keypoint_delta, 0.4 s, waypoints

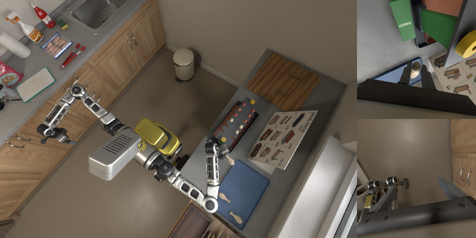R -865 1103 262, 0 100 0, -78 0 63, 110. L 204 1164 142, 52 85 -8, 80 -45 40, 24. Base. Camera 1281, -9 94 32, 100 9 0

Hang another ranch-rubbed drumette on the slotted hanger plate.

R500500500 L422477547471515537505495572 B500500500
